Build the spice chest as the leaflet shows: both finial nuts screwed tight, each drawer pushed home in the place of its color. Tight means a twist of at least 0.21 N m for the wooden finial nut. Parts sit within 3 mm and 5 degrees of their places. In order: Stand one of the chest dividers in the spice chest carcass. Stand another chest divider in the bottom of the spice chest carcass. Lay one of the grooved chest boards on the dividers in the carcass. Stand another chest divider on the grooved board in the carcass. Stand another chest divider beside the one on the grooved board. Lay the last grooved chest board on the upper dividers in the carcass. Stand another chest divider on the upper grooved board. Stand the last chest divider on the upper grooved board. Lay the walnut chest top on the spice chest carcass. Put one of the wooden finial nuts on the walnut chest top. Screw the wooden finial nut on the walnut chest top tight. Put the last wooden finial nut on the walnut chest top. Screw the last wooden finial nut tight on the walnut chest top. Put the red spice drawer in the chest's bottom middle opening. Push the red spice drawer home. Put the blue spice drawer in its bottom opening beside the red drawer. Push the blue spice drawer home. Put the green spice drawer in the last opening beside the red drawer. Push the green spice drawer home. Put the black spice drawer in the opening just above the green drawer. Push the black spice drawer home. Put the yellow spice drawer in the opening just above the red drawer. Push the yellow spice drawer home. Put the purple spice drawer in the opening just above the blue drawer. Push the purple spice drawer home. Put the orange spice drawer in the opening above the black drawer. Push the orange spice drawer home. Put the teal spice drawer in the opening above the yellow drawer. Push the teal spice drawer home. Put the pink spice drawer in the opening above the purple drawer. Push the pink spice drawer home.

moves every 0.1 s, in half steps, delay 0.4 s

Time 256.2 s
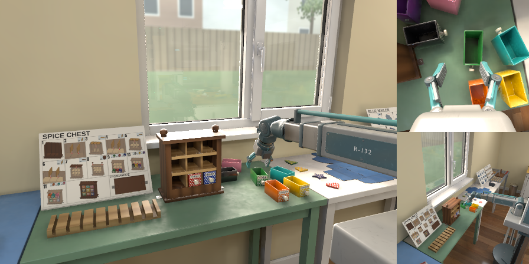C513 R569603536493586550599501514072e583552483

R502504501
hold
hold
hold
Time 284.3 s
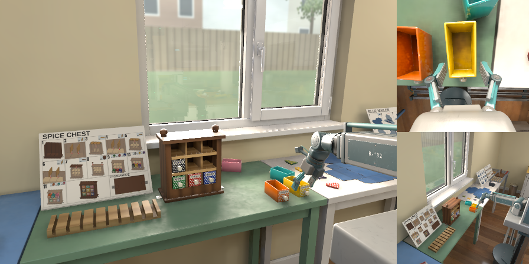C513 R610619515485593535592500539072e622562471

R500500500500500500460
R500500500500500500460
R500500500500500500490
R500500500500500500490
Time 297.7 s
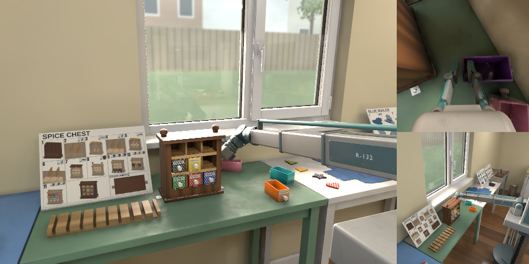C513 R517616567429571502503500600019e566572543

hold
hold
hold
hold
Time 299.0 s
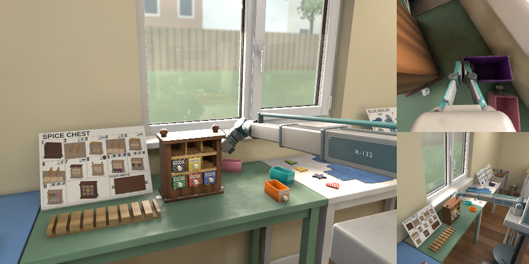C513 R516605565430571508511500599004e565564539

R567532447500584500500
R552552453500582500500
R530564460502576501500
R512570473503560499500
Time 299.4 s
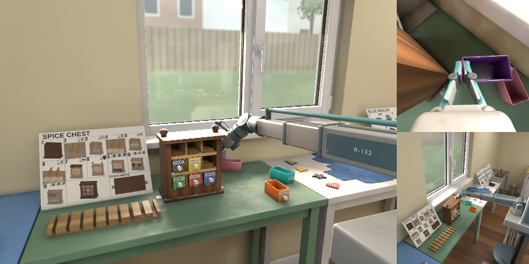C513 R522598557438571533547500588004e567556519

R498568483503542499500
R495558493
R497544496500510500500
R499526497
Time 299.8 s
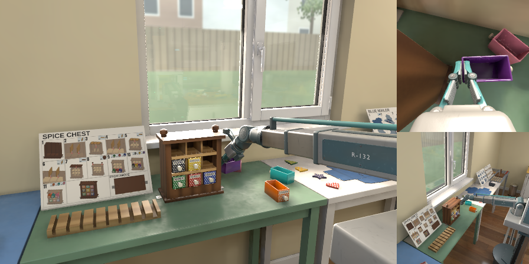C513 R530606550458571557581500559004e567561497

hold
R500504500
R500502500
hold
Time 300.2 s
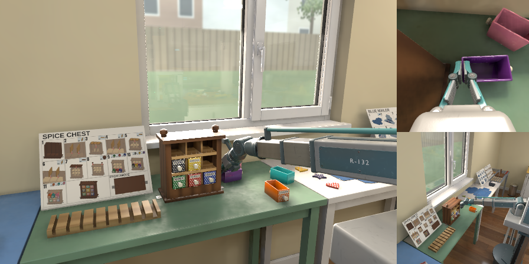C513 R530615548467570563588500547004e562570492

hold
R500502500499500502510
R500502500499500502508
hold
hold
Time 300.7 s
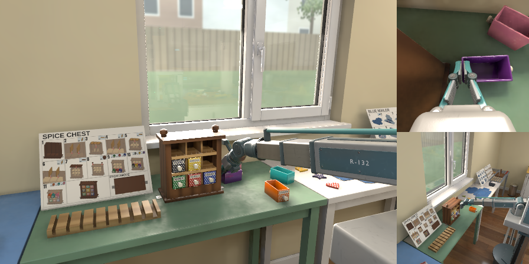C513 R529616548467571563588499547004e561571492

hold
hold
hold
hold
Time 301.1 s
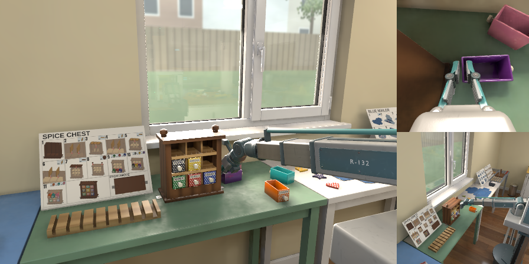C513 R529616548467571562588500547014e562571492

R500474500
R500448500499498497500
R504422502497490494500
R509416505494476486516
R519426510490456476500
R527442514486436470534
R535460519485420469500
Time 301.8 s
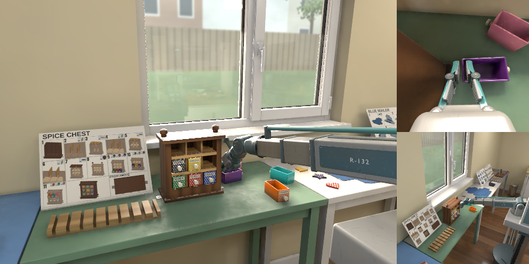C513 R529612548467571562588500548014e562569492

R541472522484412471538
R544486523485408474500
R546498524486406479517
R546512524487404486500
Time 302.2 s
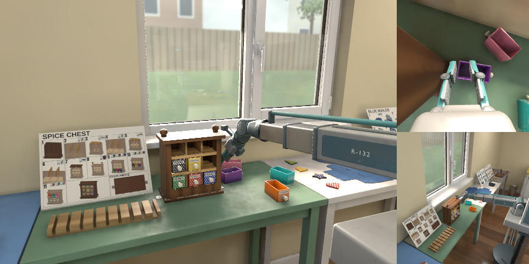C513 R533600550463579549573492568035e565555498

R544522523489404492500
R539534521488404498500
R534540518487406502500
R527548514490418506500
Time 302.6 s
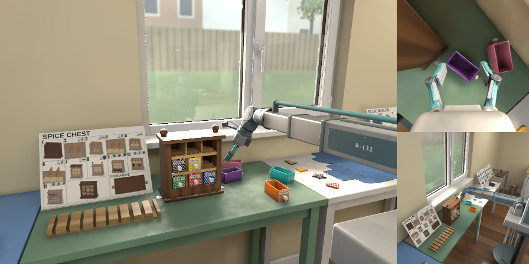C513 R540598553457588521529492595072e573548516

R519550510491434509500
R513540505494458506500
R507524504495476504500
R502512501499490502500
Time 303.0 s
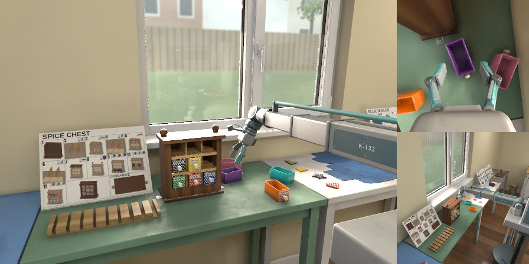C513 R546603557455589491477498597072e579551536

hold
hold
R500500500
hold
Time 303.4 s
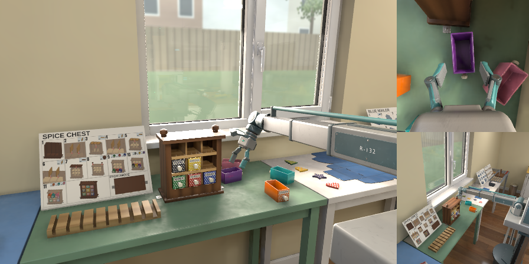C513 R548609558456587477454500589072e581558547

hold
R500520500
R499540502500498500500
R498558504
R498560504
R499544502500498500500
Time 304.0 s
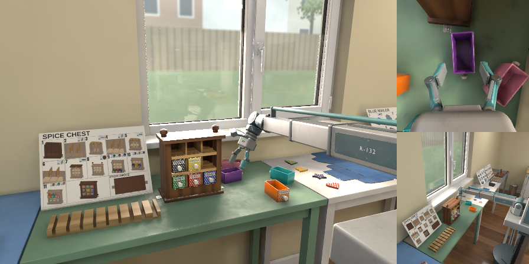C513 R548610558456587477453500588072e581559547

hold
hold
R500502500500500500460
R500500500500500500460
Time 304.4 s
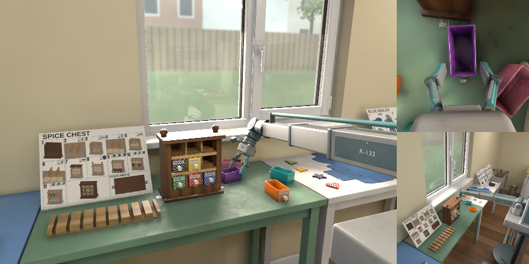C513 R548618558456586476452500588072e580565548

R500500500500500500460
R500500500500500500460
R500500500500500500460
R500500500500500500490
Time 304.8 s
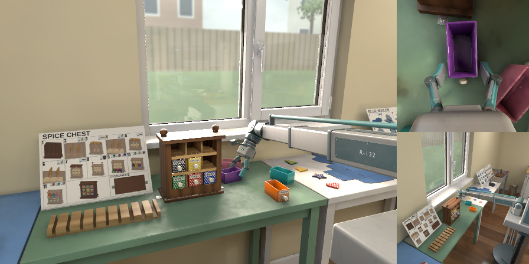C513 R548620558456586476452500588072e580568548

R500500500500500500490
R500500500500500500490
hold
hold
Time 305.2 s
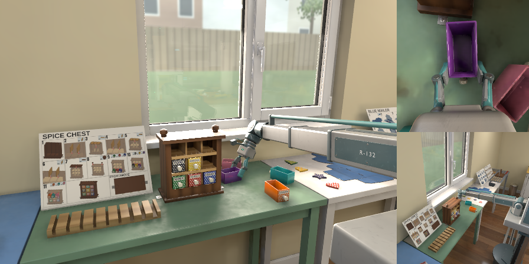C513 R548620558456586476452500588054e580568548

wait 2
R502476496
R504450488500504500500
R512422465500514500500
R520410441500528500500
R528412413500546500500
R530416396500562500500
R531426383499574502500
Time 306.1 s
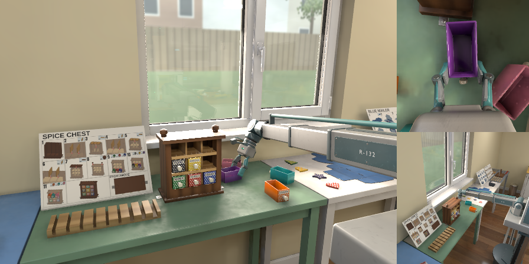C513 R548617558456587476452500588054e580565547

R527434376499578502500
R521446371499580502500
R511452368499582502500
R498460363500582500500
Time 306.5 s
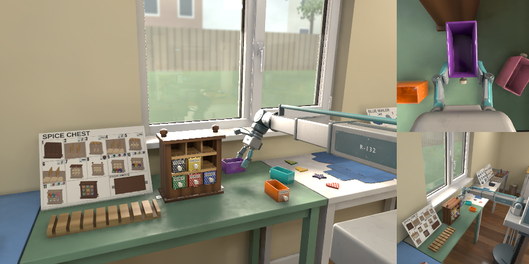C513 R552603546452587486472500596054e586553530

R485466363500582500500
R467476365500582500500
R451484370501582503500
R432490380501582503500
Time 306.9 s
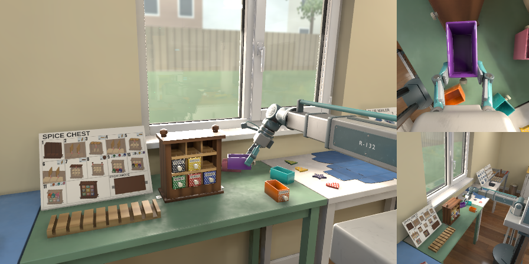C513 R555594526451587508517500599054e591545497

R415494391501580503500
R403498410500574504500
R396502431500566504500
R403504465498550504500
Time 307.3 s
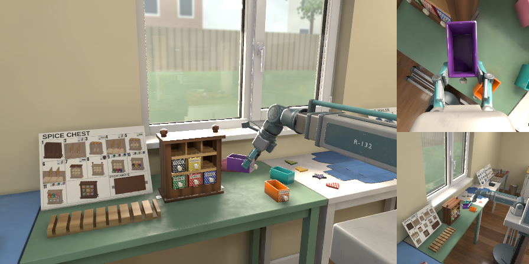C513 R551589504461587530559499580054e585541465

R416504496499532502500
R438504528499516502500
R457502543
R477502540
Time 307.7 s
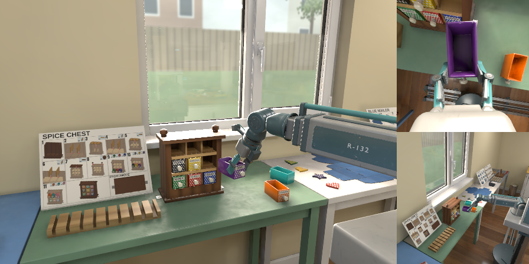C513 R537589488476587544587500549054e568541445

R488500527500502500500
hold
hold
hold
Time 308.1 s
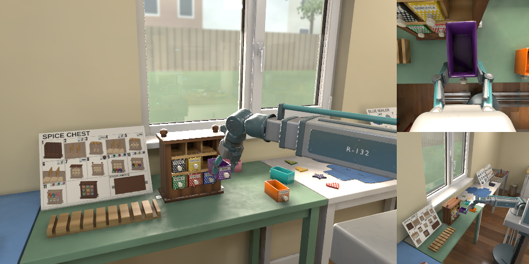C513 R525590489482587546593500536054e554541446

hold
hold
R495500509503500499500
R492500516
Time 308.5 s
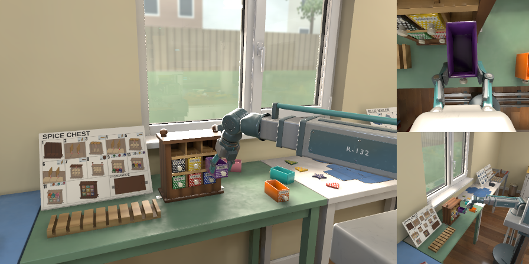C513 R523590493482587546594500535054e552541450

R489498526
R489498528
R487498534
R485500542
R480500551
R478500559
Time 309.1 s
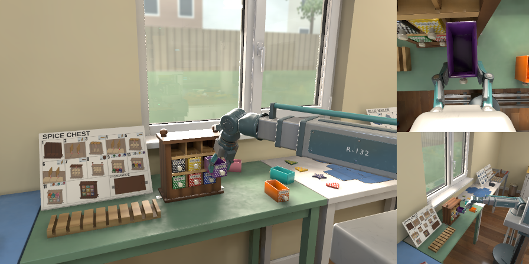C513 R522590496483587547594500535054e551542451

R478500559
R481500553
R487500536
hold
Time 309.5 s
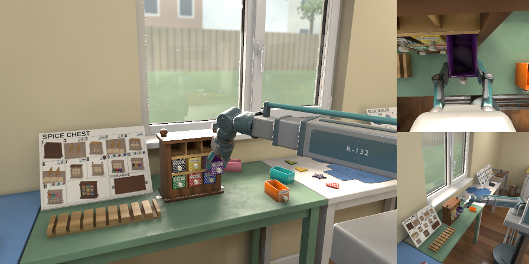C513 R519590503483587547594500535054e548542457

hold
hold
hold
R500500500500502500513
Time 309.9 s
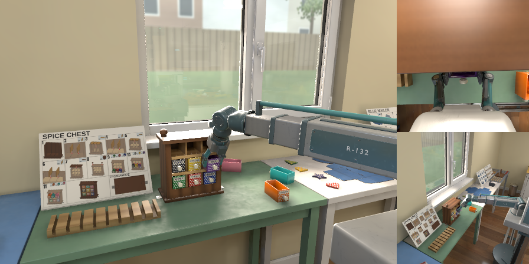C513 R516590511483587547594500535054e544542466

hold
hold
hold
hold
hold
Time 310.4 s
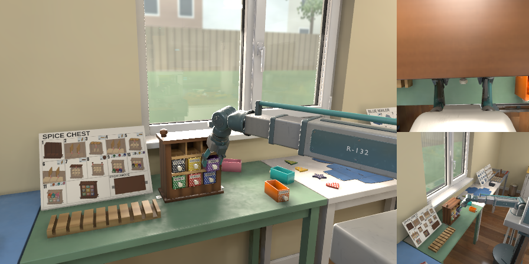C513 R516590511483586547594500535056e544542466

R503500490502500501500
R509500475507500504500
R514500460512500504500
R519500451513500505500
R516502457512498504500
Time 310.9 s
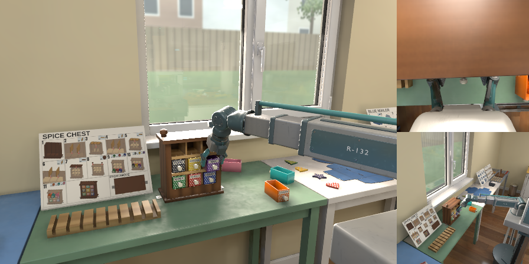C513 R516590511483586547594500534067e544542466

R510506469
R506508485504500502500
R501506494
hold
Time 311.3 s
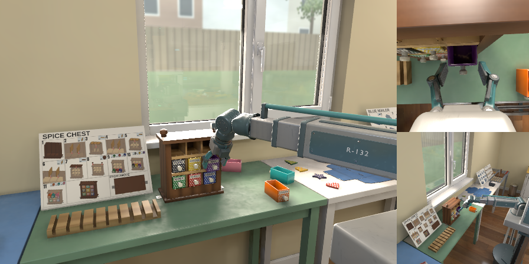C513 R519590505481583552594500534067e547543459

hold
R500500500500500500462
hold
hold
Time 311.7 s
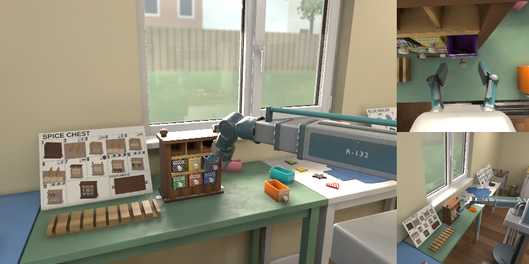C513 R520591502480582554594500534067e549545454

hold
hold
hold
hold
hold
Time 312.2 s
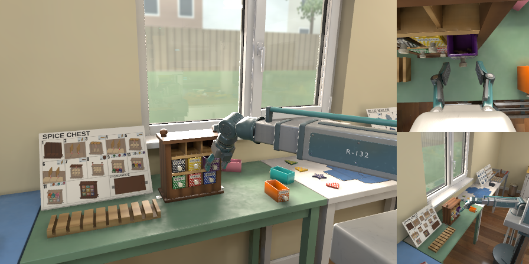C513 R520591502480582554594500534050e549545454

R499500506
R492500519
R488500532
R485500542
R485500542
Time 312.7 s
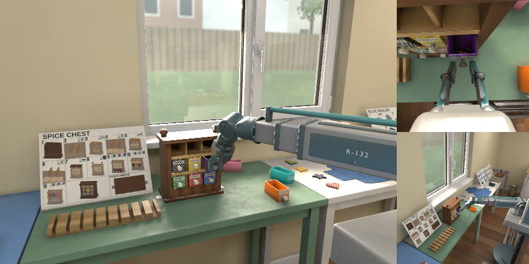C513 R520591502480582554594500534029e549545454

R487500538
R489500530
R491500525
R493500517
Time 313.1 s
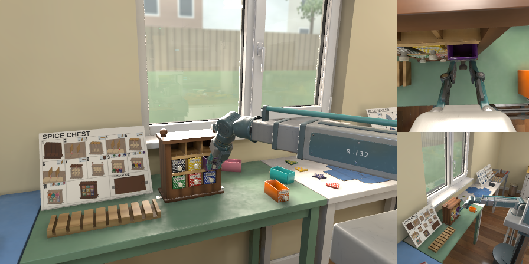C513 R518591507480582554594500534029e547545458

hold
hold
R505492487
R513484466
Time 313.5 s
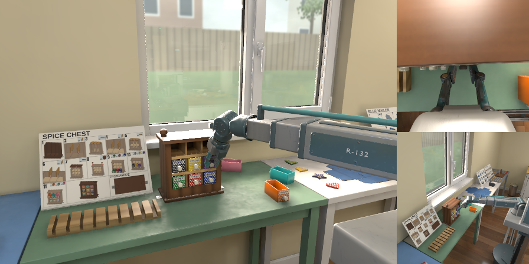C513 R516591512480582554594500534029e545545463

R528478447500500500500
R545476436498500499505
R571486443492500498500
R594496455487502495519
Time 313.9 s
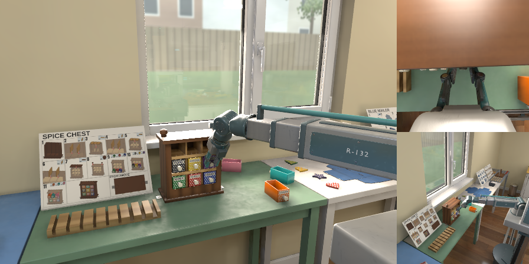C513 R516591511480582554594500534029e545545463

R615508471482502495500
R627514483479504493521
R633520493475504491500
R635522501475504491519
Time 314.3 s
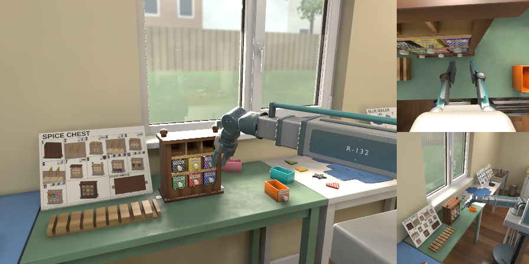C513 R524588502481583552594500534035e551542455

R634526508475504491500
R632530511475504491500
R630536515475504491500
R627542517478502491500
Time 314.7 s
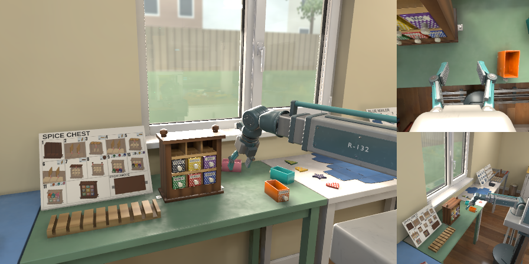C513 R545590499485589542595500532063e567540455

R619554518483502493500
R609564517
R584568513
R557560508
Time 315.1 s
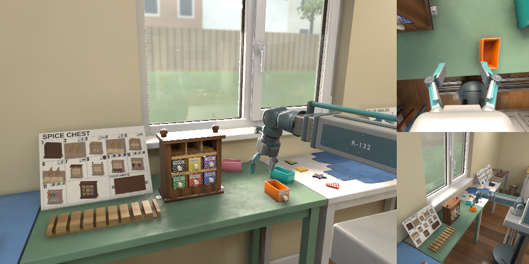C513 R566595501490595530595501531072e583541461

R530544503
R515526501
hold
hold
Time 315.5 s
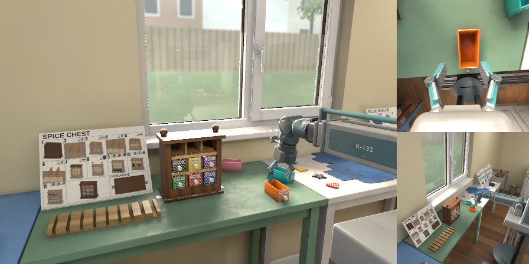C513 R583605504491597524595501530072e596548466

hold
hold
hold
R500520500
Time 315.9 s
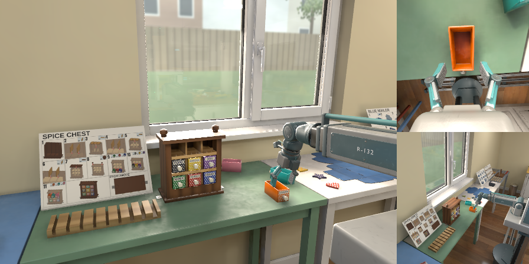C513 R586609504492597524595500530072e599553467

R500542500
R500558500
R500560500
R500542500
R500524500
hold
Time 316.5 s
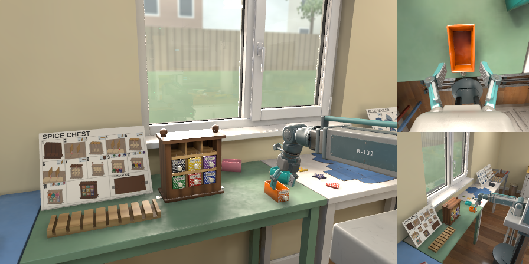C513 R586613504492597524595500530072e599555467

R500502500500500500460
R500500500500500500460
R500500500500500500460
hold
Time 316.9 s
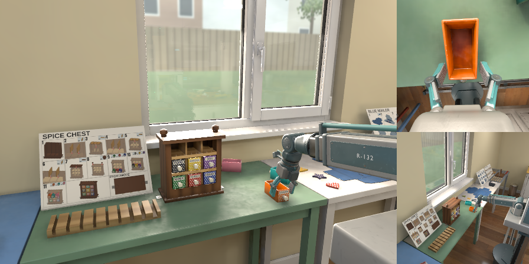C513 R586620504492597525595500530072e599561467

R500500500500500500460
R500500500501500498460
R500500500501500498490
R500500500500500500490
